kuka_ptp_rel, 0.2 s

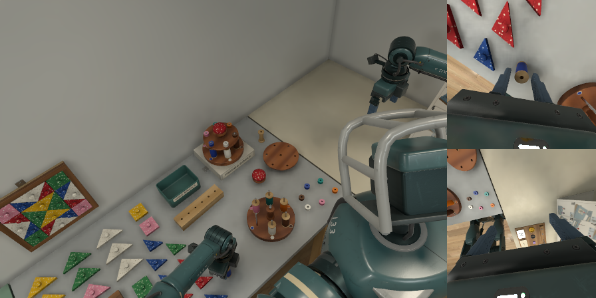R joints 31 102 -9 119 -70 104 -153, 302 -419 304, 0 0 -100, 0 -100 0, 110. L joints 100 58 -126 128 -104 66 -79, 333 236 53, 0 1 -100, 50 -87 -1, 43. Torso joints 376. Base. Camera -31 387 1089, 55 -33 -77, -63 -77 -12

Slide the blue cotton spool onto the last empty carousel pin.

R: PTP_REL {A1 -0.08, A2 -0.04, A3 0.07, A4 -0.02, A5 -0.03, A6 0.02, A7 0.01}
L: PTP_REL {A1 -1.31, A2 -0.47, A3 -0.34, A4 -0.72, A5 -1.25, A6 -0.91, A7 0.34}
